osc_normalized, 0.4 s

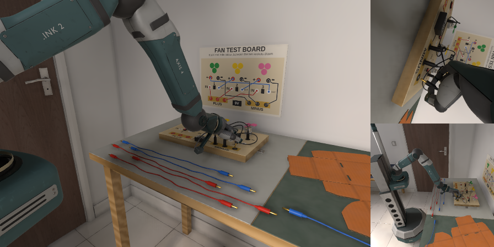R 635 -369 61, 28 -82 -50, 95 32 0, 0, tips 18 36 106, 19 56 107, 6 45 63. Base. Camera -124 -415 364, 90 30 -31, 31 -95 -3

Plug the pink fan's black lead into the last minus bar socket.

[0.005, 0.002, -0.014, 0.000, 0.000, 0.000, 1.00, 0.000, 0.000, 0.000, 0.000, 0.000, 0.000, 0.000, 0.000, 0.000, 0.000, 0.000, 0.000]
